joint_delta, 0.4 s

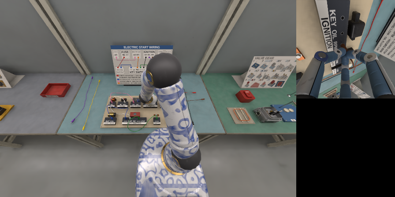R joints -33 30 -4 131 -87 25 143, 469 106 80, 46 -25 -85, 74 -43 52, 2, tips 0 -8 146, 2 8 143, -10 5 146. Torso joints 576. Base. Head 0 55. Camera 12 151 770, 57 0 -82, 0 -100 0

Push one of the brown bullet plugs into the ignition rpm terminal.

R501502500499498497501507t500501501i509502502m498501500 B500500500
